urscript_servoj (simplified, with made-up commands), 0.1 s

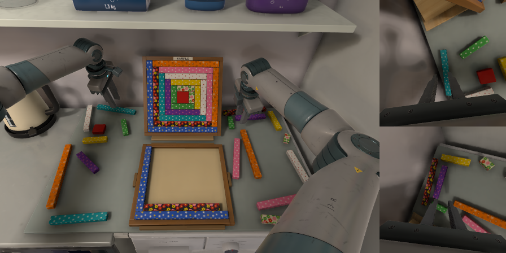R joints 79 50 -78 74 -110 75 100, 776 -466 922, 33 -7 -94, -92 -26 -30, 33. L joints 85 2 -86 34 79 -73 -68, 872 51 916, 26 -6 -96, -95 18 -27, 33. Torso joints 706. Base. Camera 129 -243 1492, 72 -2 -70, -1 -100 2
right: servoj([1.3734, 0.8783, -1.3686, 1.2980, -1.9119, 1.3036, 1.7505])
right: rq_move(190)
left: servoj([1.4823, 0.0326, -1.5052, 0.5987, 1.3749, -1.2729, -1.1836])
left: rq_move(190)
set_torso([0.706])
set_base([0.000, 0.000, 0.0000])

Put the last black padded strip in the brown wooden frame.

right: servoj([1.3937, 0.7171, -1.3589, 0.9901, -1.9075, 1.2501, 1.6912])
left: servoj([1.4820, 0.0322, -1.5046, 0.5973, 1.3759, -1.2733, -1.1852])
set_base([0.000, 0.000, -0.0001])
